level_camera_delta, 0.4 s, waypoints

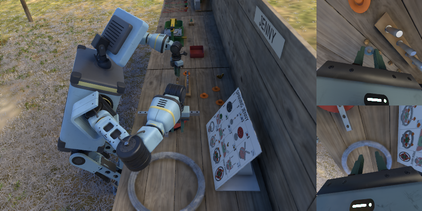R 26 765 779, 0 100 0, 100 0 -8, 34. L 67 900 1496, 1 100 -1, 43 -1 -90, 27. Base. Camera 1811, -5 62 78, 100 8 0

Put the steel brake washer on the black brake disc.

R500500499 L477453371500500500473 B500500500
